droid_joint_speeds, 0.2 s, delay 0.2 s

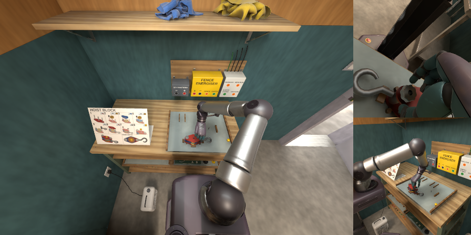R joints 30 72 47 82 -38 84 -150, 465 -14 89, 0 0 -100, -100 6 0, 24, tips 15 20 124, 15 74 125, 6 44 74, -10 40 66, -22 39 60. Torso joints 826. Base. Camera 19 155 866, 63 2 -78, 3 -100 0

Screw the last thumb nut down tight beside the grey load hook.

[0.00, 0.01, 0.00, -0.02, 0.01, 0.00, 0.01, 1.00, 0.005, -0.022, 0.002, -0.001, 0.011, 0.002, 0.000, 0.000, 0.000, 0.000, 0.000, 0.000, 0.000, 0.000, 0.000, 0.000, 0.000, 0.000, 0.00]
